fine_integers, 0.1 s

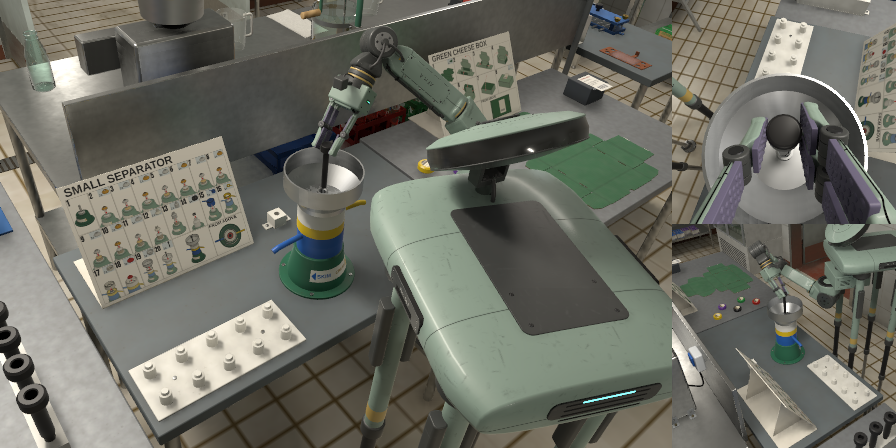R 519 172 395, -39 51 -77, 79 61 0, 26. Base. Camera -557 498 1130, 72 -24 -65, -26 -96 8
51906,17178,39514,-10906,-22336,-4018,2644,0,0,0

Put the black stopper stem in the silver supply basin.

51968,17270,37816,-10898,-22321,-3999,2088,-18,-2,0
